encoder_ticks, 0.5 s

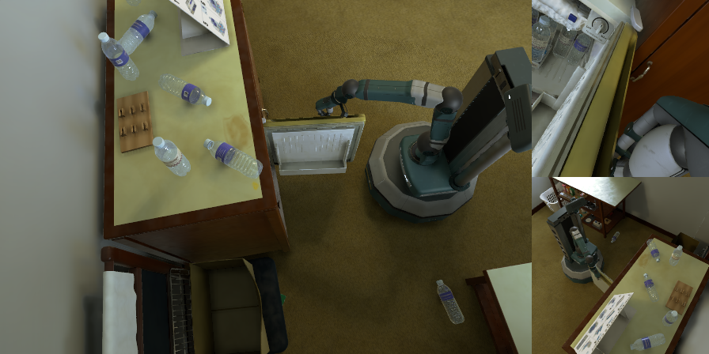R joints 23 1 101 47 0, 517 -176 584, -9 3 -99, 92 -38 -10, 0, tips 15 41 124, 21 51 125, 4 49 125. Torso joints 17. Base. Camera 712 637 2001, 7 -36 -93, -99 10 -12
2308,2057,3199,2580,2043,0,15,41,124,21,51,125,4,49,125,17,0,0,2048

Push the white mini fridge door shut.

2140,1995,3299,2436,2052,0,18,68,111,19,32,116,5,41,120,17,0,0,2048
